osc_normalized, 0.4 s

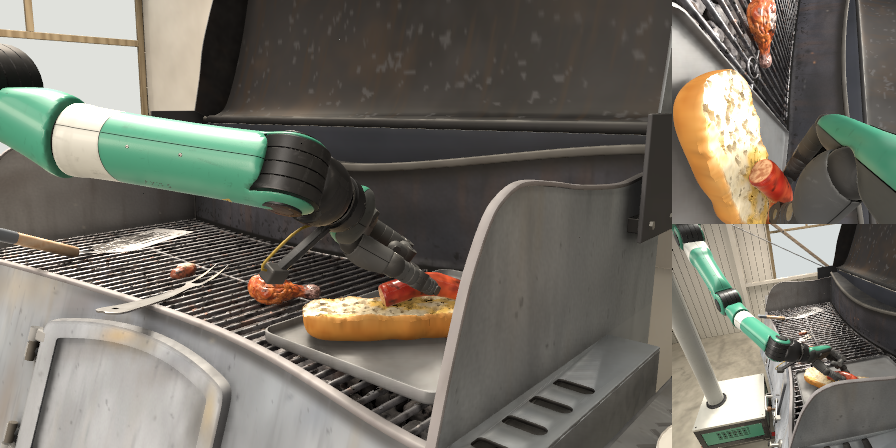R 634 -588 177, 63 -49 -60, 63 77 4, 8, tips 22 37 154, 23 77 156, 9 54 91. Camera -8 -1042 396, 71 67 -19, 69 -73 0

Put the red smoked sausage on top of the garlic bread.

[-0.004, -0.001, -0.079, 0.000, 0.000, 0.000, 0.93, 0.003, 0.006, -0.002, 0.000, 0.000, 0.000, 0.000, 0.000, 0.000]
